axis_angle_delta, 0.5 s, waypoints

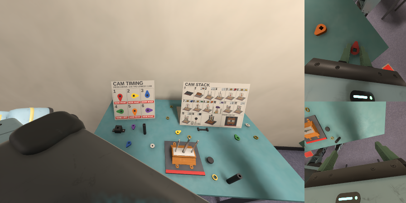R 446 -344 316, 1 1 -100, 42 -91 -1, 109. L 131 434 32, -24 -62 -74, -93 37 -1, 26. Base. Camera 92 39 598, 68 35 -65, 46 -89 0

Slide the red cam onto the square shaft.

right position: 0.0 0.0 0.0
left position: 7.4 -14.4 10.2; rotation: 0.02 0.00 -1.00 15.0; gripper: 2.1
base: 0.0 0.0 0.0
